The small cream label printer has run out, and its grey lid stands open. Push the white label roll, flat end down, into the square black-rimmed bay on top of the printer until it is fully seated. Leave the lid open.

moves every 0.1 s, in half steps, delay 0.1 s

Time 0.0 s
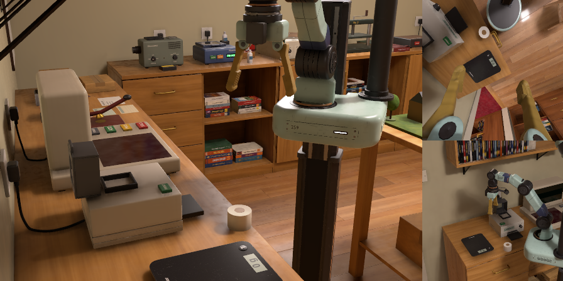C519 R521553464500600500592500461100e546506507

hold
R499506504498502500500
R496518509496504501500
R492538519493508505500
R490560533488512508500
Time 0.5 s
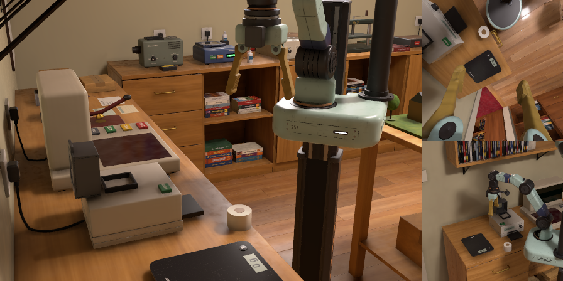C519 R521556465499600498591500459100e547504509

R486578542486518510500
R485588548484520511500
R485594548484520511500
R485598546486522512500
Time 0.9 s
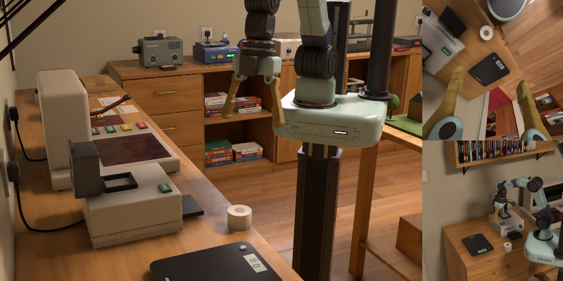C519 R518573474492599487585501447100e551499519

R484598542488522512500
R486600540488520510500
R487600536488518510500
R487602534488518510500
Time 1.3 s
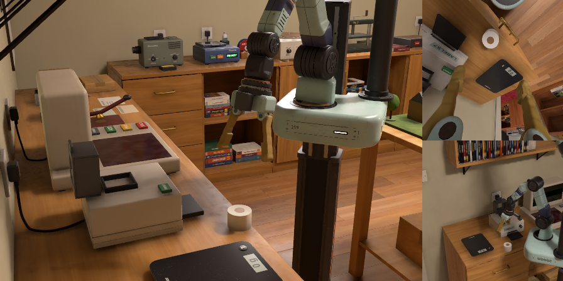C519 R515594483482596480576500435100e549499521

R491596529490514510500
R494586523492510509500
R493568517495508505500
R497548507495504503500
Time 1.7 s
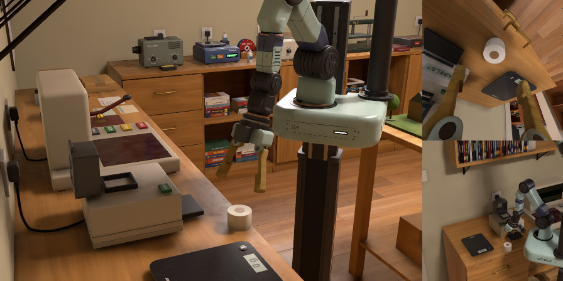C519 R513613488474593475569500428100e538507511

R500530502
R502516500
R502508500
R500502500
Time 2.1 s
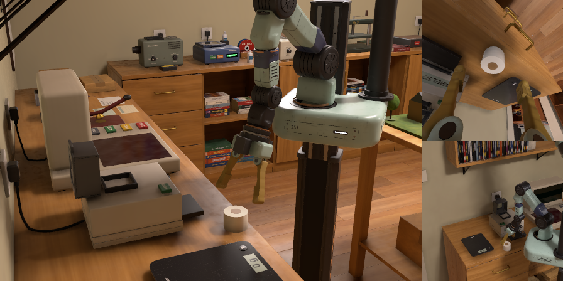C519 R513619488472592474569500427100e532514507

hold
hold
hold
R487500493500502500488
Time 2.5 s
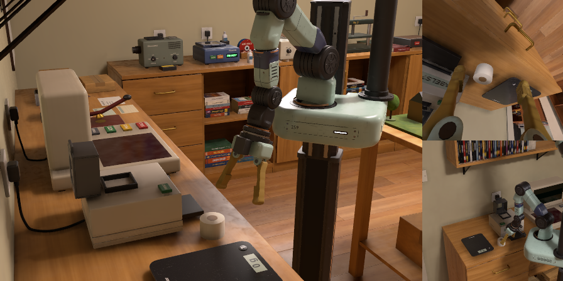C519 R513619489473592474569500427100e532514507

R474500485500504500500
R456500475500506500500
R446500472500506500500
R452500475
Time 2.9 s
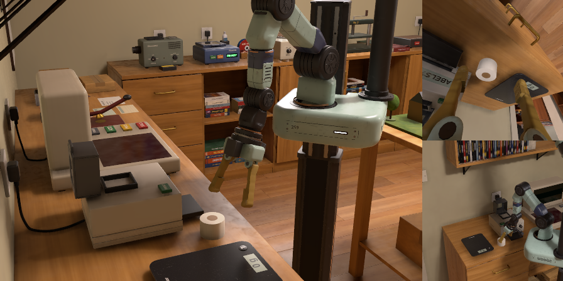C519 R506619485472593475566500425088e531515507

R468498484500502502500
R485498493
hold
R500500500
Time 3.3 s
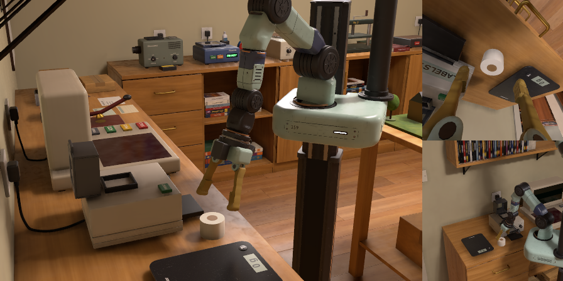C519 R500619482471592475565500424088e529516507

hold
hold
R491498496500502500512
R481500492
R481524492500502500500
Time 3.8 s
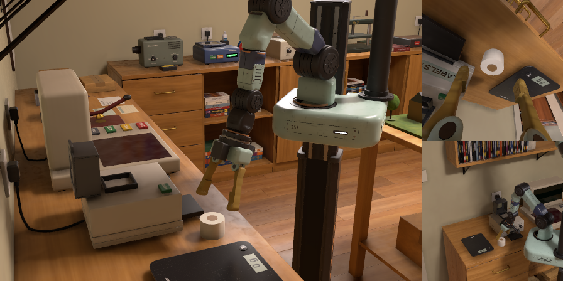C519 R500619481471592475565500424088e529516507

R489548494500502500497
R494554497
R498544500500500502478
R500530500
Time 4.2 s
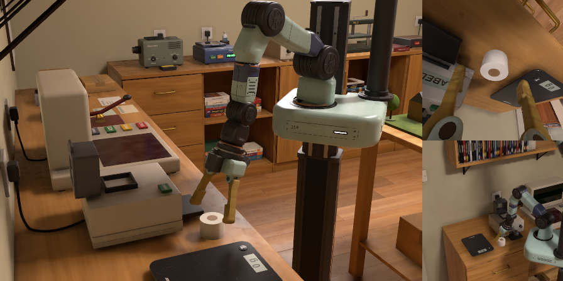C519 R497627480471592475564500423100e525523504

R502518500
R500508500
R500504500
hold
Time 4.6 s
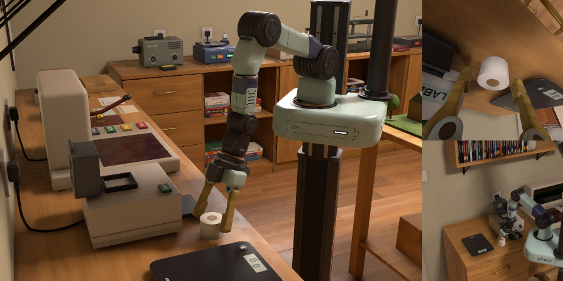C519 R497632480470592475564500423078e524528502

R500500500498500500462
hold
R500500500500500500500
R500500500
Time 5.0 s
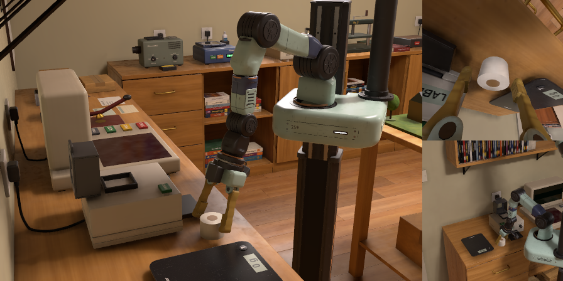C519 R497632480470592474564500423078e523528502

hold
hold
hold
hold
hold
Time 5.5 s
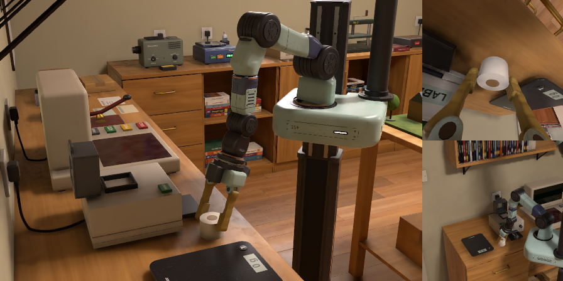C519 R497632480470592475564500423055e523528502

hold
R500486500
R500470500
R500446500
R498422502
R491406502500502500500
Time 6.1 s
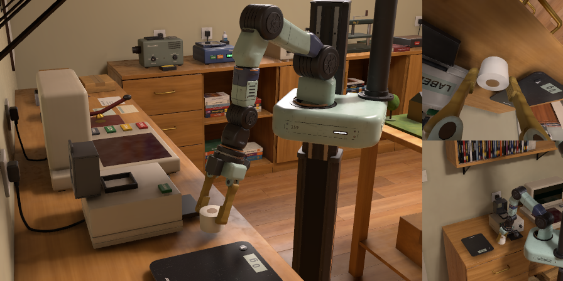C519 R497625480470592475564500423055e526522504

R478400506500506500500
R455408510500512500500
R434422516500516500500
R412442522500520500500
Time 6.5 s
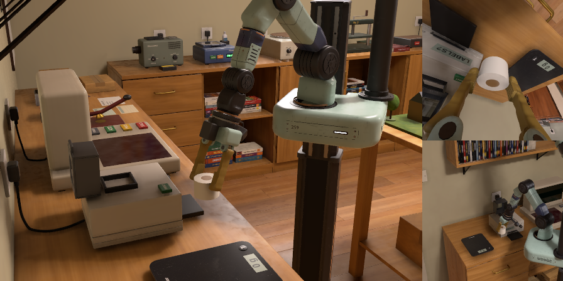C519 R493605481469592476561500421054e533509513

R399458526500522500500
R393476529502522502500
R391490528502522502500
R391502528502522502500
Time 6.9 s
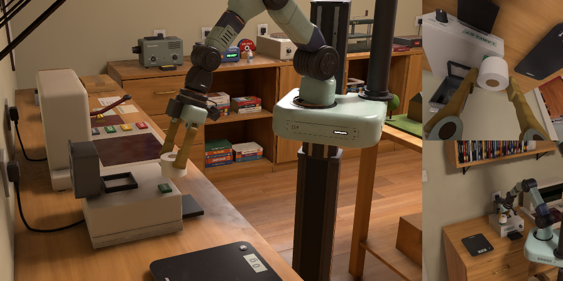C519 R473596486467592481549499413054e529511517

R395510527500518502500
R406516523499514504500
R421520520499512504500
R444520514501510504500
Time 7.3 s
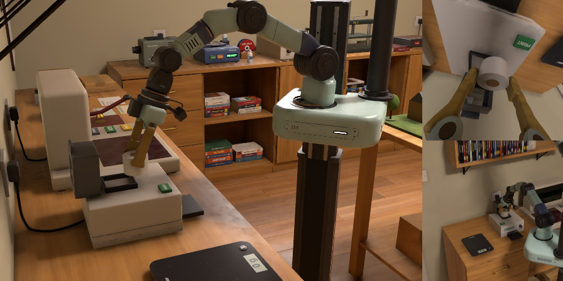C519 R452598491465593485537499407054e517524517

R464518509
R481512505
R489506502500502500500
R496502501
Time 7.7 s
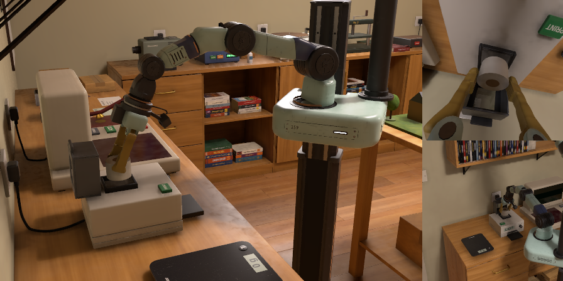C519 R444601493463592487534500406054e512535517

hold
hold
R500500500
R500504500
R500510500
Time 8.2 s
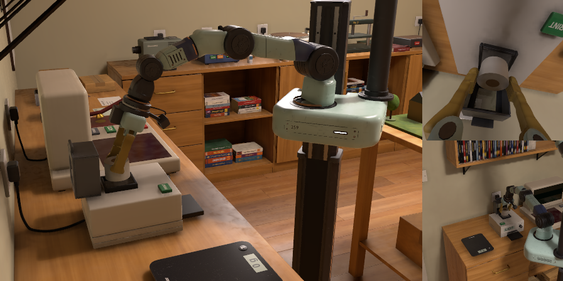C519 R443602493463592487533500405054e512536517

R500512500
R500510500
R500510500
R502510500
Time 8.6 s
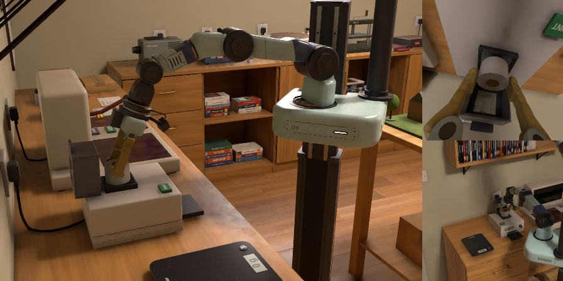C519 R443604493463592487533500405054e511538517

R502510500
R500510500
R500510500
R500510500
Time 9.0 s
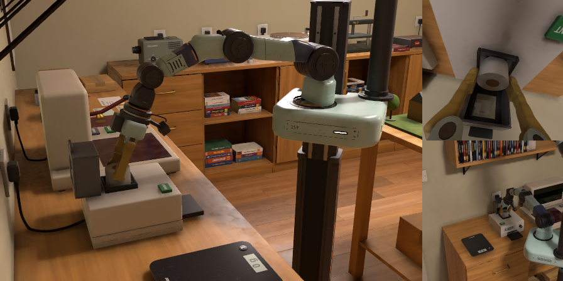C519 R443606493463592487533500405054e511539517

hold
hold
R500504500500500500516
R500500500500500500522
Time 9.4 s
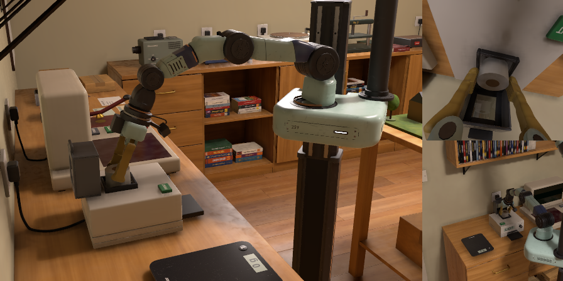C519 R443607493463592487533500405054e511539517

hold
hold
hold
hold
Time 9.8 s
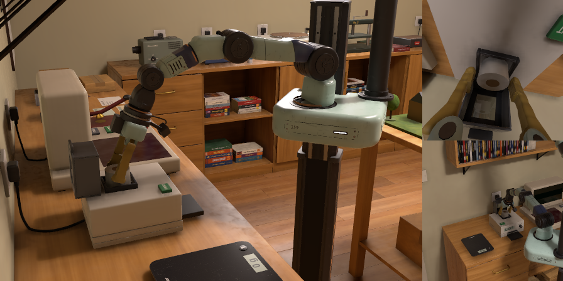C519 R443607493463592487533500405075e511538517

hold
R500498500
R504490501
R509476504500500500524
R515454505
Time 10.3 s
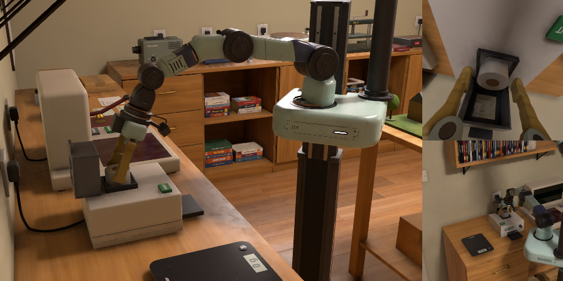C519 R443606493463592487533500405077e511537517

R523434508
R531418510
R532412512
R529420509
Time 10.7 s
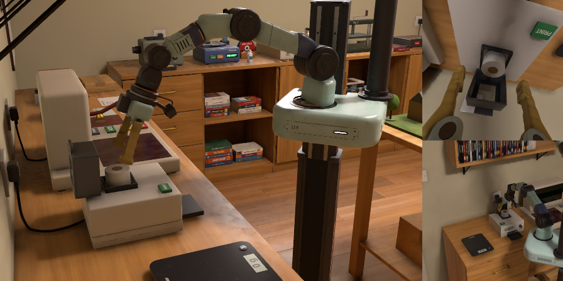C519 R448593495462592487533500405100e516525519

R523436508
R515456505
R509474504
hold
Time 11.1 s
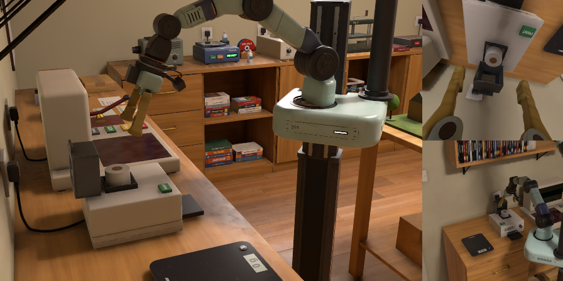C519 R453579497462592487533500405100e522515521

R500496500
hold
R500500500
hold
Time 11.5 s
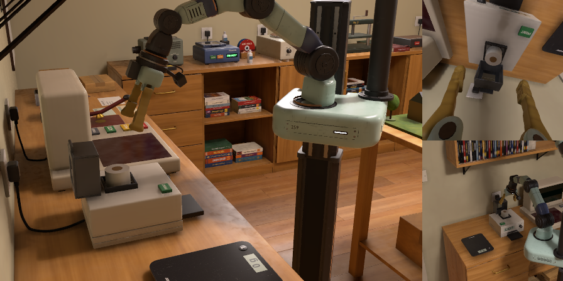C519 R453578497463592487533500405100e522515521

hold
hold
hold
hold
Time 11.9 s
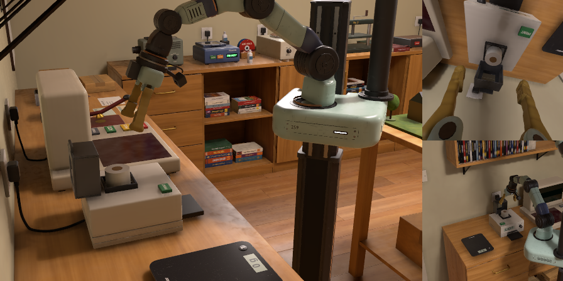C519 R453578497463592487533500405100e522515521

hold
hold
hold
hold
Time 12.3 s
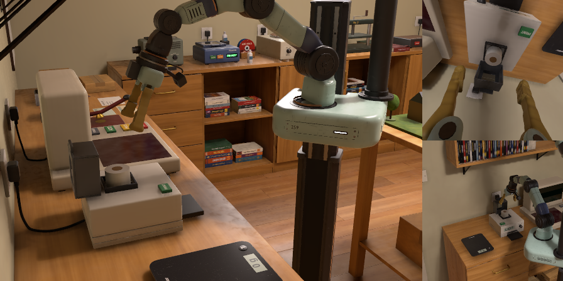C519 R453578497463592487533500405100e522515521

done
